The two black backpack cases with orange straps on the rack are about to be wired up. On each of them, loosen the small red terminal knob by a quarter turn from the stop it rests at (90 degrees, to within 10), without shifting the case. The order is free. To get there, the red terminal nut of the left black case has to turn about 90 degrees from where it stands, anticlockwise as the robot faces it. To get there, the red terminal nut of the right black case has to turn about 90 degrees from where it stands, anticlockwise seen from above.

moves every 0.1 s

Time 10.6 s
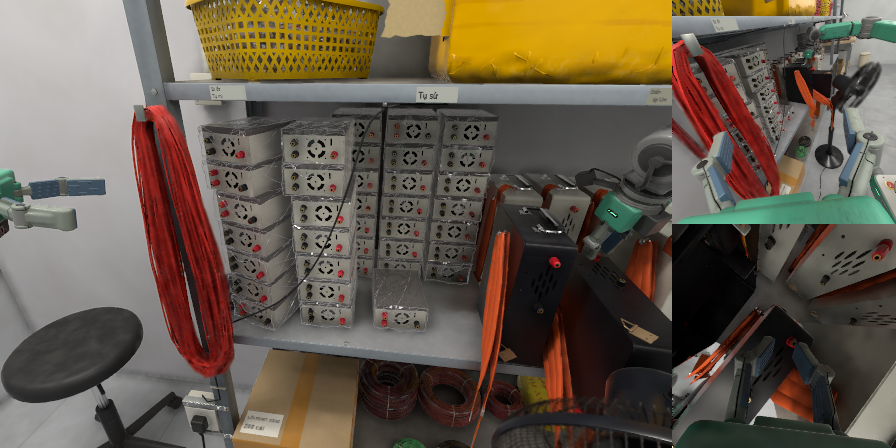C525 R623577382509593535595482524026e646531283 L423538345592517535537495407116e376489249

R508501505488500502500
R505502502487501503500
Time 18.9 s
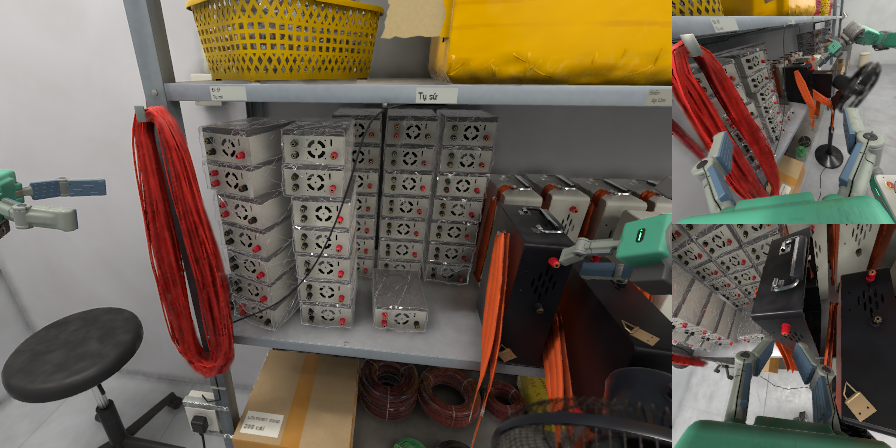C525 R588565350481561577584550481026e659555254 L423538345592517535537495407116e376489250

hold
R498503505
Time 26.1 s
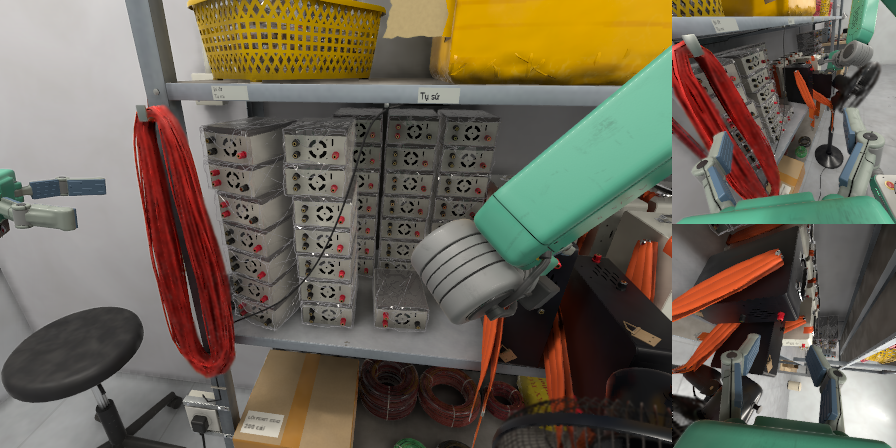C525 R569561342576533556546412490058e585481297 L424538344592517535536495407116e377489249

R491492491e482489491
R498497497
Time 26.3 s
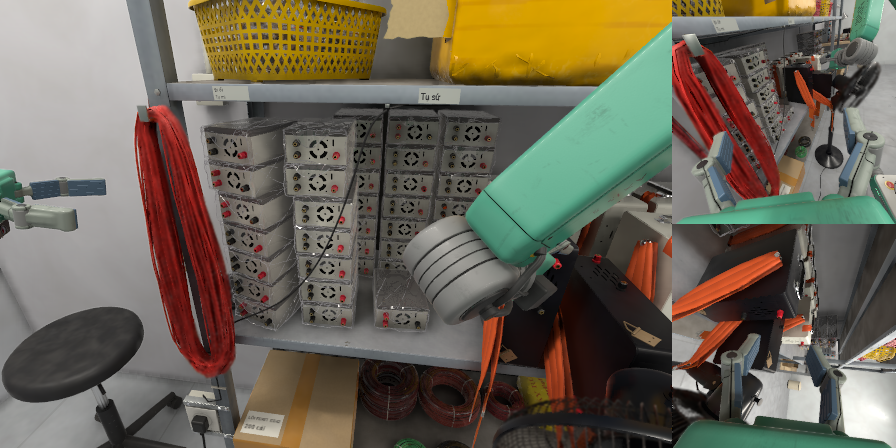C525 R567559341576533556546412490058e581478295 L424538345592517535536495407116e377489250

hold
hold
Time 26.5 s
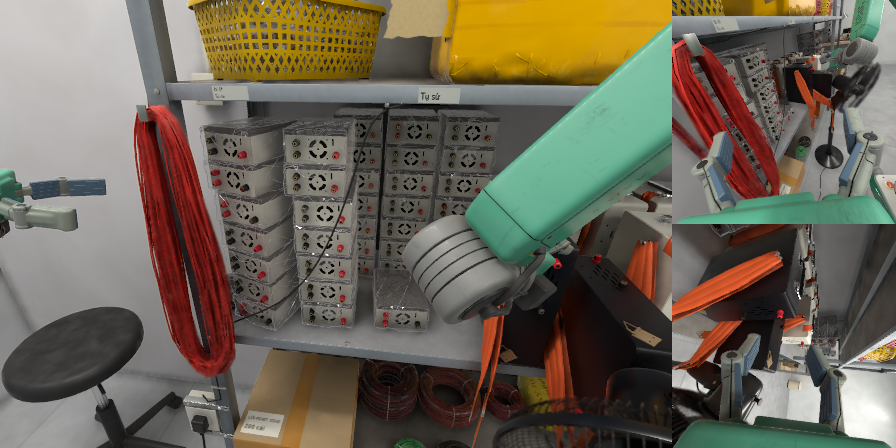C525 R567559341576533556547412490058e581478294 L424538345592517535536495407116e377489249

hold
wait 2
R502499499
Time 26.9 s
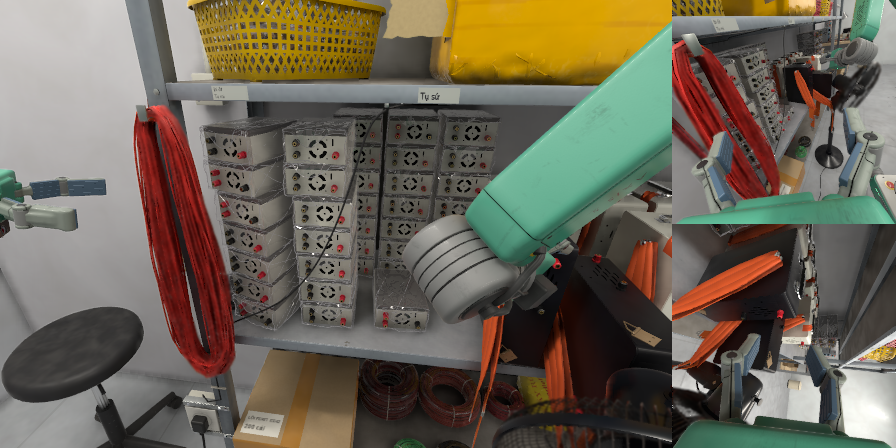C525 R567559341576533556547412490058e581478294 L424538345592517535536495407116e377489249

hold
hold
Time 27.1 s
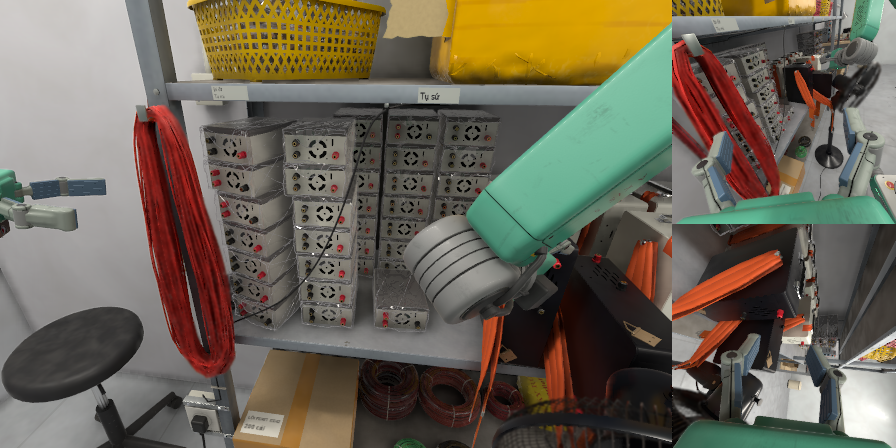C525 R567559341576534556547412490058e581478294 L424538345592517535536495407116e377489249

hold
hold
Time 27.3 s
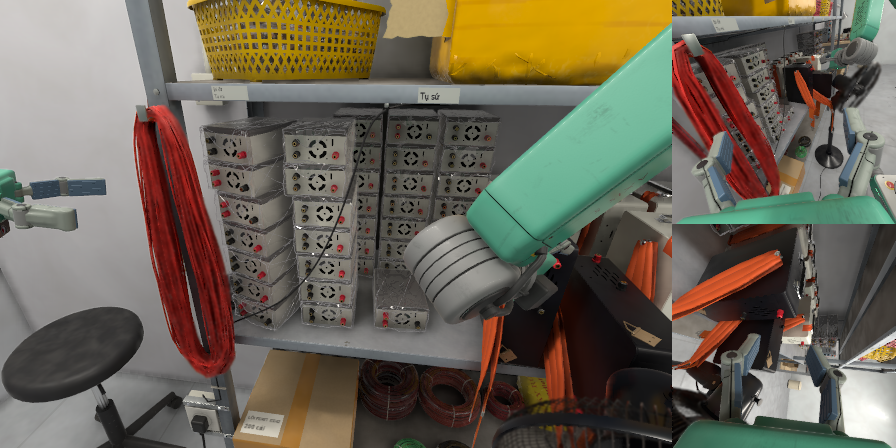C525 R567559341576533556547412490058e581478294 L424538344592517535536495407116e377489249

hold
hold
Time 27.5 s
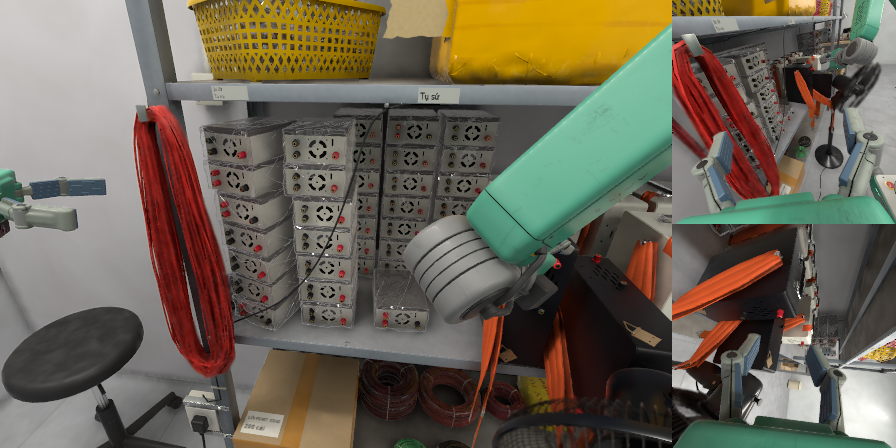C525 R567559341576533556547412490058e581478294 L424538344592517535536495407116e377489249

hold
hold
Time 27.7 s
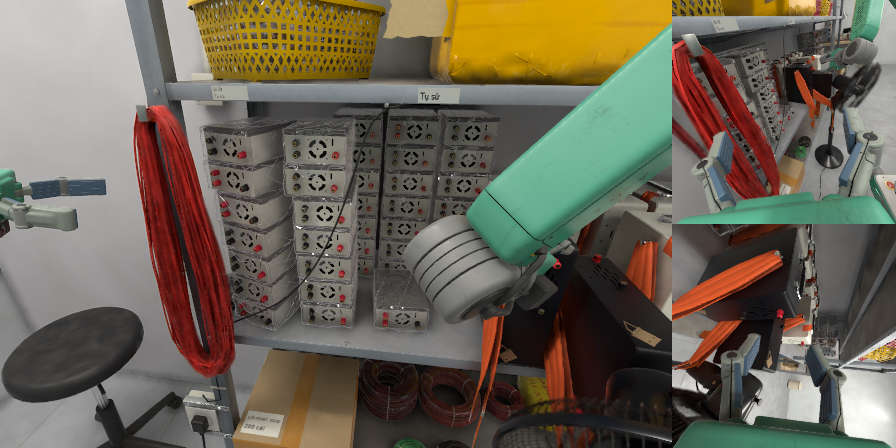C525 R567559341576533556547412490058e581478294 L424538344592517535536495407116e376489249

done
